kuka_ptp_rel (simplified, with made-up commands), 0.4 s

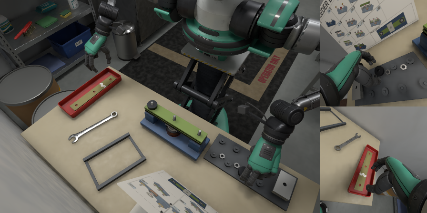R joints 115 102 -105 140 -119 70 -127, 402 -339 953, -1 1 -100, 98 -20 -1, 54, tips 15 12 125, 24 81 125, 7 81 125, -10 40 66, -22 39 60. L joints 92 97 -94 131 55 -58 55, 435 357 897, -1 0 -100, -99 -16 1, 52, tips 15 -13 125, 23 -81 126, 6 -80 125, -10 -40 66, -22 -40 59. Torso joints 227. Base. Camera 772 282 1542, -46 -38 -80, -60 80 -3

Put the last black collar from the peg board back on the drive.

R: PTP_REL {A1 -0.01, A2 -0.11, A3 -0.02, A4 -0.09, A5 0.00, A6 -0.02, A7 0.03}
R: GRIP(53.7)
L: PTP_REL {A1 -1.63, A2 -1.15, A3 -1.35, A4 -0.65, A5 -3.56, A6 1.63, A7 2.92}
L: GRIP(52.1)
